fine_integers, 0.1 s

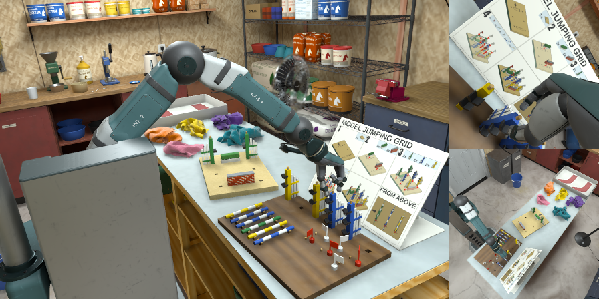R -27 -642 147, -17 -1 -98, 9 -100 -1, 19, tips 15 23 124, 15 71 125, 6 44 74. Base. Camera -789 8 684, 86 -35 -37, -41 -91 -7
-2685,-64190,14702,31243,1347,-2736,1906,1507,2328,12413,1514,7087,12548,642,4379,7401,0,0,0

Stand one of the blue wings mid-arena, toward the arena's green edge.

-2693,-64156,13869,31220,1318,-2767,1864,1523,2319,12410,1504,7056,12469,638,4379,7411,-16,0,-4
